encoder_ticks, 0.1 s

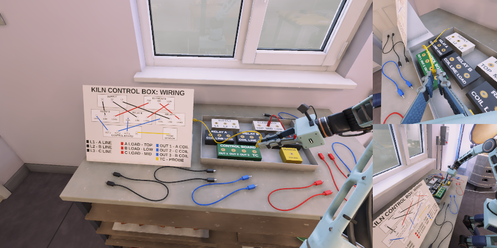R joints 41 37 6 95 45 74 -132, 519 -111 92, 23 72 -65, 96 -29 1, 11. Torso joints 241. Base. Camera 6 141 588, 77 6 -63, 8 -100 0
2509,2470,2113,3127,2560,2885,545,11,241,0,0,2048

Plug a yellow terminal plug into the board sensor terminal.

2507,2477,2112,3130,2560,2876,540,0,241,0,0,2048
